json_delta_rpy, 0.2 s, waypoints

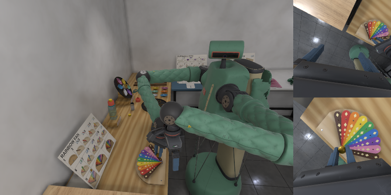R 584 343 108, 16 16 -97, 72 -70 0, 22. L 556 616 382, 0 0 -100, 0 -100 0, 110. Base. Camera 668 1115 934, -5 -88 -47, -99 9 -7

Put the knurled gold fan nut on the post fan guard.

{"right": {"position": {"x": -0.8, "y": 7.8, "z": -17.6}, "rotation": {"roll": -0.1, "pitch": 0.1, "yaw": 2.5}, "grip": 0.11}, "left": {"position": {"x": 0.4, "y": 0.1, "z": -0.1}, "rotation": {"roll": 0.0, "pitch": -0.1, "yaw": 0.0}}}
